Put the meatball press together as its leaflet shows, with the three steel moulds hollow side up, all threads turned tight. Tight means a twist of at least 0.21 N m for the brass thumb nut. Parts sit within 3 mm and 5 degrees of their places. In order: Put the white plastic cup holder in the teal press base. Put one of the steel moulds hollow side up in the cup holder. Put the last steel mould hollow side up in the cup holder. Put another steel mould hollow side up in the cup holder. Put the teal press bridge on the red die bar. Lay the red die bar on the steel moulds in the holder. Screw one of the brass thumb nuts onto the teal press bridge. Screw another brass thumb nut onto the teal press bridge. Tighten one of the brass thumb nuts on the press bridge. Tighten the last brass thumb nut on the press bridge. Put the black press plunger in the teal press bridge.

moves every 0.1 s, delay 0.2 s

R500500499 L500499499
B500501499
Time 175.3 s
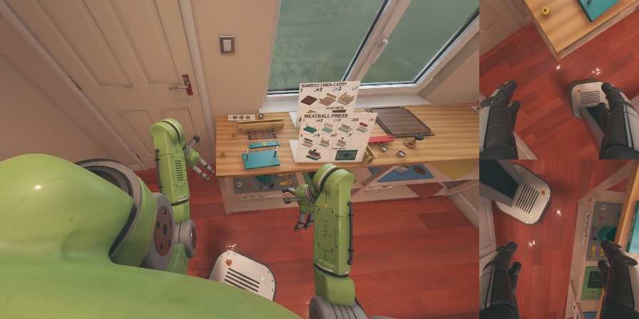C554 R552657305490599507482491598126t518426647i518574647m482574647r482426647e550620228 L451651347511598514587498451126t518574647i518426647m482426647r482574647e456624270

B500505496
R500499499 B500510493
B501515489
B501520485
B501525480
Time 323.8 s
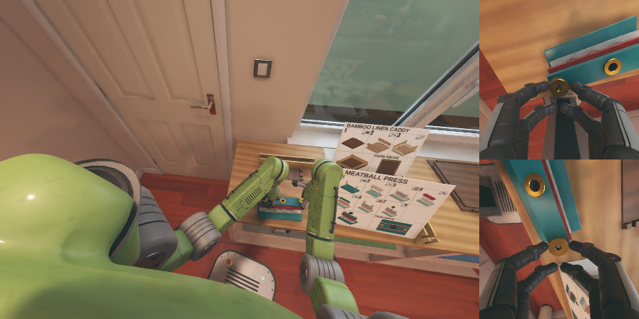C554 R576680320507600498517500599037t518473646i518526646m482514643r482485643e555641250 L527680320498600493598501479036t519527646i518474646m482485643r482514643e471625273

R496500507501438500500t500501500m500507502r500493501 L508499502500438499500m500493502r500507502
R495500506500438500500m500504501r500496500 L507500503500438500500m500496501r500504501
R493499506500438500500r500498501 L506499505500438500500
R492499505500439500500r500499501 L505499507500438500500
R491499502500439500500 L503500508500438500500m500499500r500501500
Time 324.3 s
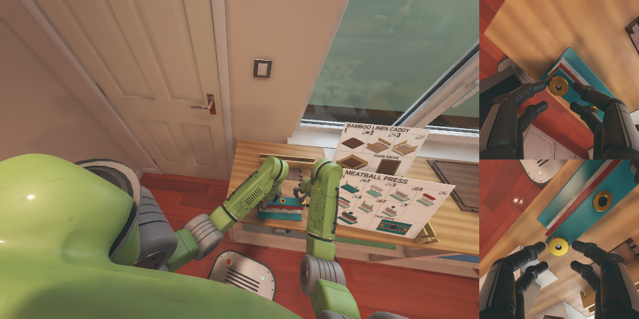C554 R574680325504600506419500559040t518472646i518528646m482527646r482473646e555640249 L532680321505600496562500578040t519528646i518472646m482473646r482527646e471632274

R491499500500438500500 L501500508500438500500
R490499498501438500500 L499499508501438500500
R491499496501438500500 L497499508501438500500
R492499494500438500500 L495500507500438500500
R493499493500438500500 L493499506500438499500
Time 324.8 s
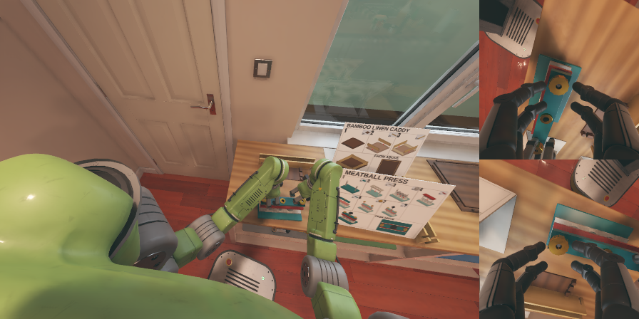C554 R570680325497600506411500454040t518472646i518528646m482527646r482472647e554637248 L532680326506600503458499591040t519528646i518472646m482472646r482528647e472636275

R494500492500438500500 L492500504500438500500
R496500491500438500500 L491500503500438500500
R498499490500438500500 L491500501500438500500
R500499490500438500500 L491499499500438500500
R502499491500438500500 L491499496500438500500
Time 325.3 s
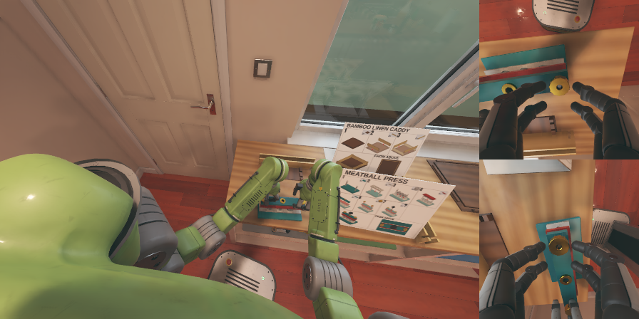C554 R567680321493600500501500400040t518472646i518528646m482527646r482472647e554633247 L528680329500600507400500503040t519528646i518472646m482472646r482528647e472639275

R504500491500438500500 L491499495500438500500
R506499492500438500500 L492500494500438500500
R506499494500442500500 L494500493500442500500
R504499497500462500500 L497499495500463500500
Re499486498 L498500497500485500500
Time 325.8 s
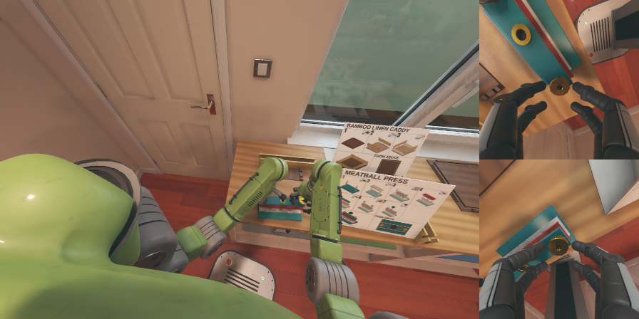C554 R570680317497600494589500454040t518472646i518528646m482527646r482472647e554627246 L524680326494600503452500413040t519528646i518472646m482472646r482528647e473641276

Re499488498
R499499499501500500500
hold
hold
Rt500502501i500498501m500498501r500503500 Lt500498500i500502500m500502500r500497500
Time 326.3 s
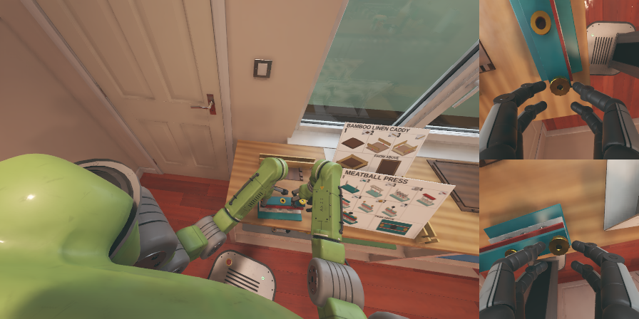C554 R570680317498600494594500467040t518472646i518528646m482527646r482472647e554624246 L524680326494600503464500407040t519528646i518472646m482472646r482528647e473642275

Rt500507501i500492501m500492501r500509500 Lt500492500i500508500m500508500r500492500
Rt500511500i500488500m500488500r500512500 Lt500489500i500511500m500511500r500488500
Rt500504499i500497499m500497499r500502499 Lt500490500i500511500m500511500r500490500
Rt500508497i500487495m500488495r500512496 Lt500496498i500506498m500506498r500493497
Rt500518493i500473488m500476489r500524489 Lt500486493i500520491m500517491r500483491
Rt500527487i500462479m500466481r500534481 Lt500477488i500533482m500528484r500472484
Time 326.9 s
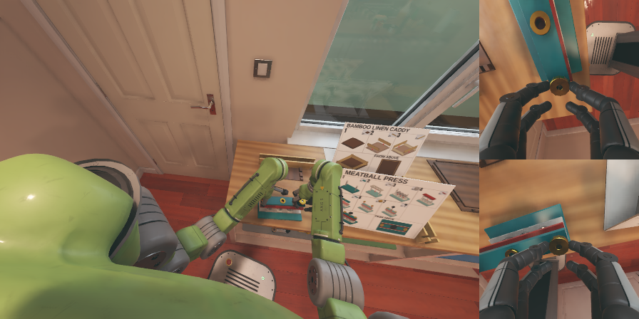C554 R570680317498600494594500467028t518478647i518522647m482519646r482481646e554624246 L524680326494600503463500407026t519521647i518479647m482483646r482517647e473642276

Ri500463480m500476486r500524486 Lt500475488i500534482m500525486r500475486
R499499500500504500500t501528487i500461480m500478488r500522488 L500498500500504500500t500473487i500536481m500521489r500479489
R497499501500523500500 L501498502500523500500
R495499503500544500500t501527488 L504499505500545500500t500473488
R494499505500556500500 L506499506500556500500
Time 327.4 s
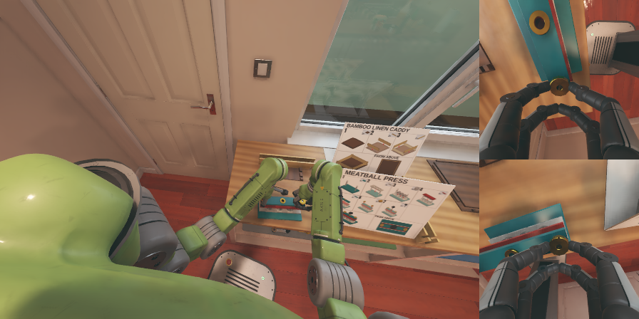C554 R570681317497600494592500462023t518481646i518520646m482505641r482495641e554625246 L524681326493600503458500409023t519520646i518481646m482495641r482505641e473641276

R495499506500558500500 L507498504500558500500
R496499507500558500500 L508498503500559500500
R498499508500558500500 L508499501500559500500
R500499508500558500500 L508499499500558499500
R501499508500558499500 L508499497500559499500
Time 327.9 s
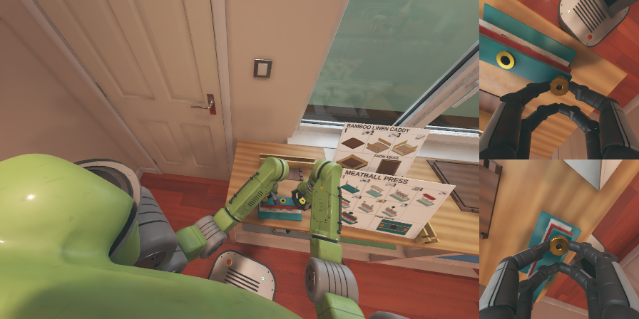C554 R567680320493600499520500402023t519481646i518520646m482505641r482495642e554630247 L527681328498600507401499486023t519520646i518481646m482495641r482505641e473640275

R503499507500559499500 L508499496500559500500
R504499506500559500500 L507499494500559500500
R506500505500558500500 L505499493500558500500
R507499504500558500500 L504499492500559500500
R507499502500558500500 L502499491500559500500
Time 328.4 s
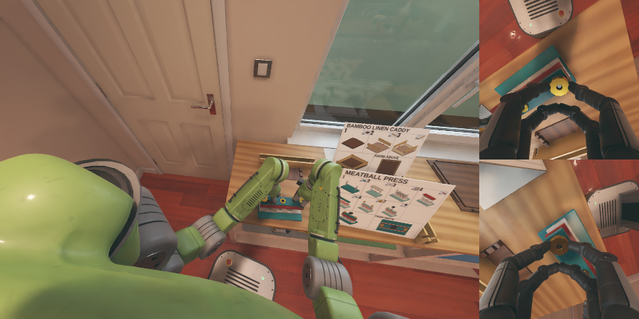C554 R569681324495600505425500433023t519481646i518520647m482505641r482495642e554635248 L532681327505600504438500579023t519519646i518480646m482495641r482505641e472638275

R508500501500558500500t499526487i501461478r500522486 L500499491500559500500
R508500499500558499500 L498499491500558500500
R508499497500558499500 L497499491500558500500
R507499496500558500500i501461479 L495499492500559500500
R506499495500558500500 L493499493500559500500
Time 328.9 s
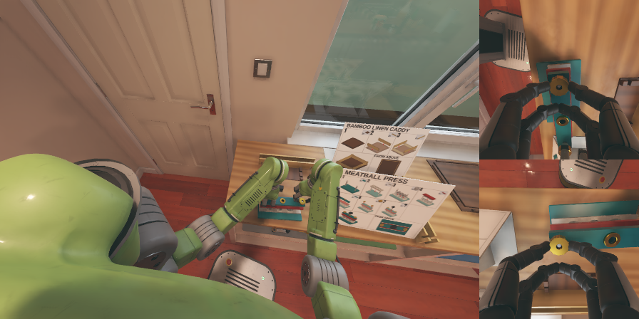C554 R573681325502600506405500530023t518481646i518520646m482505641r482495642e554638249 L532681322506600498537500593023t519519646i518480646m482495641r482505641e471634274

R505499493500558500500 L492499495500559500500
R503499492500558500500 L491499496500559500500
R501499491500558500500 L491498498500559500500
R499499491500558500500 L491499500500559500500
R497499492500558500500 L491499502500559500500
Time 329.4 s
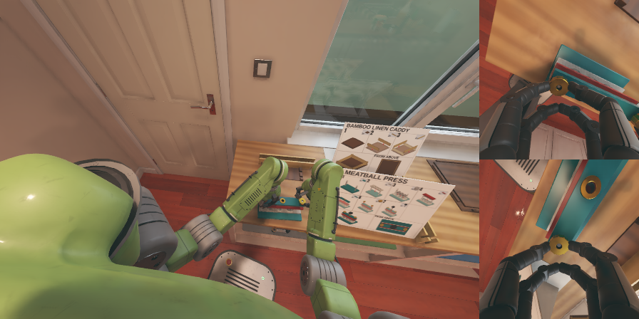C554 R576681322506600502477500597023t518481646i518520646m482505641r482495642e554640249 L528681320501600493599500514023t519519646i518480646m482495641r482505641e470629273

R496499492500559500500 L491498504500559500500
R494499493500559500500 L492498506500559500500
R494499495500554500500 L494499506501555500500
R495499497500535500500 L496499505501535500500
L498498502500514500500
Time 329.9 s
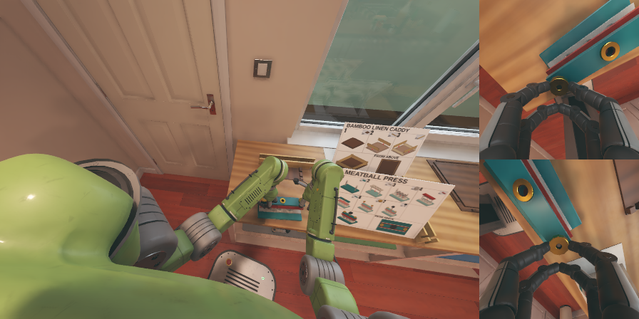C554 R575681318505600495572500569023t518481646i518520646m482505641r482495642e555642250 L524681321494600495562500422023t519519646i518480646m482495641r482505641e470624273

Re500501501 Le500488500
hold
R499499501500500500500
hold
R500499501500499500500t501521491i500470486m500483490r500517490 Lt499480491i501529486m500516491r500484491
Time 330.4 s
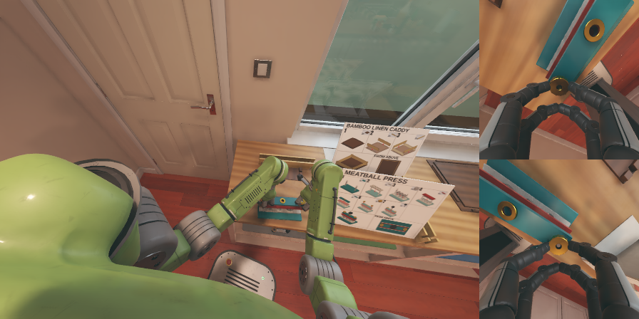C554 R574681317504600494585500553023t518480646i518519646m482505641r482495642e555643250 L524681322493600496544500410023t519519646i518480646m482495641r482505641e470620274

R500499501500497500500t500507497i500489496m500494497r500506497 L500499500501498500500t500493498i500511497m500506498r500494498
R500499501500495500500t500499500i500501500m500501500r500499500 L500499499501495500500t500501500i500499500m500499500r500501500
R500499501500491500500m500501500r500499500 L500499499500491500500
R501499501500484500500t500499500i500502500m500501500r500499500 L501499498500485500500t500501500i500498500m500499500r500501500
R503499502500467500500t500499500i500502500m500502500r500499500 L503499496500467499500t500501500i500498500m500498500r500502500
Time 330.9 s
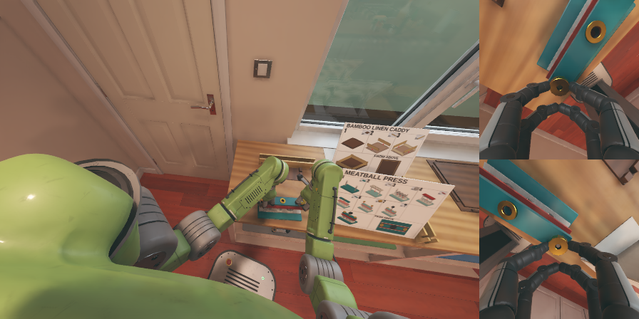C554 R575681318504600494583500556027t518478647i518521647m482506642r482493642e555643250 L524681322493600497548501412027t519522647i518479646m482493642r482506642e470621273

R504500505500450500500t500495500i500505500m500508501r500492501 L505499494501449499500t500504499i500495500m500492501r500508501
R504500507500441500500t501493500i500506500m500516503r500485503 L506500494500440500500t500507499i500493500m500485503r500516503
R502499508500439500500t501495500m500516504r500484504 L508500495500438500500t500505500i500496500m500485504r500516504
R500499508500438500500t501499500m500512503r500488503 L508500497500438500500t500501500i500498500m500488503r500512503
R498499508500438500500m500507502 L508500499500438500500r500507502
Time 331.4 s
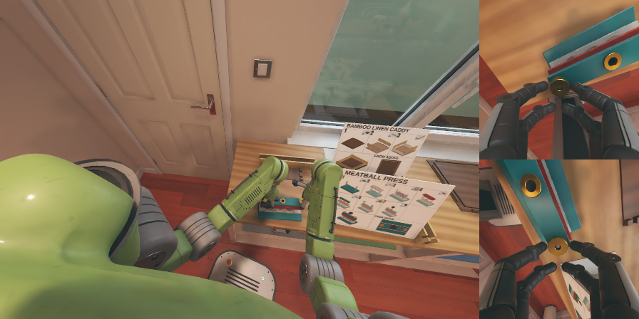C554 R576681321507600499511500599040t518471647i518527647m482520645r482480645e555642250 L527681320498600493598500480040t519529646i518472646m482480645r482520645e470625273

R496499507500439500500r500496501 L508499501500438500500t500499500m500496501r500504501
R494499506500439500500t500501500m500502500r500498500 L507499503500438500500
R493499505500439500500 L506499505500438500500
R492500504500439500500m500501500r500499500 L505500507501438500500r500501500
R491500502500439500500 L503500508501438500500
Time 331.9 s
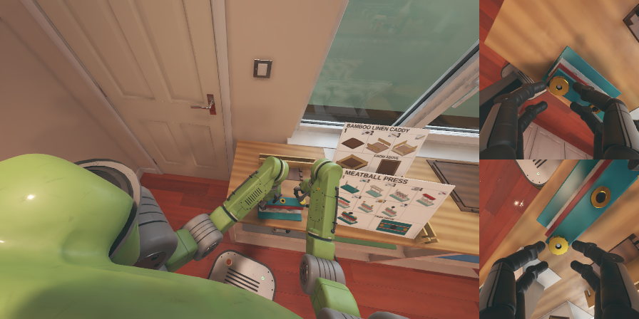C554 R575681325505600505423500564040t519472647i518528647m482527647r482473647e555640250 L531681321504600495570501571039t519528646i518472646m482473647r482527646e471632274

R490499500500438501500 L501500508500438499500
R490499498500438501500 L499499508500438499500
R491499496501439500500 L497499508500439500500
R492500494501439500500 L495499507500439500500
R493499493500439500500 L494500506500438500500
